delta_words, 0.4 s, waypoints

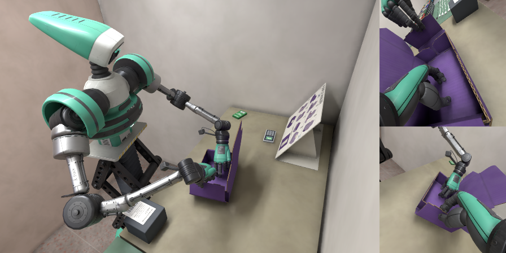R -18 665 591, 3 100 5, 38 -6 92, 0, tips 15 44 123, 22 55 126, 7 56 125, -10 43 56, -22 42 50. L 67 775 769, 1 100 0, 19 0 98, 41, tips 15 -19 124, 23 -74 125, 6 -74 125, -10 -40 66, -21 -39 60. Base. Camera 792, -6 55 83, 99 10 0

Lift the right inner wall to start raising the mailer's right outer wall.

R right 20 up 4 away 48 tipnear 18 tipleft 8t505533481i498480491m498481489r500500500l501499500 L left 2 down 10 away 2 tipaway 0 close 2t501498500i500502500m500500500r500500500l500500500 B500500500
